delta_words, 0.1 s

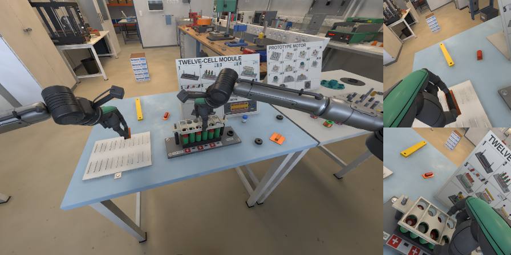R 31 344 415, -3 100 -1, -27 1 96, 42, tips 15 8 124, 15 85 126, 7 45 63, -10 43 56, -22 42 51. L -246 336 364, 23 97 10, 36 1 -93, 21, tips 15 -22 124, 15 -71 125, 7 -45 63, -10 -43 56, -22 -42 51. Base. Head 6 35. Camera 450, -1 67 74, 100 1 0

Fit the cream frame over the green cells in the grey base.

R down 15 near 1 tipaway 0 close 15t501520498i501480498m500500500r500499500l500500500 L right 0 close 15t501479495i502520495m500500500r500501500l501501501 B500500500 E500499
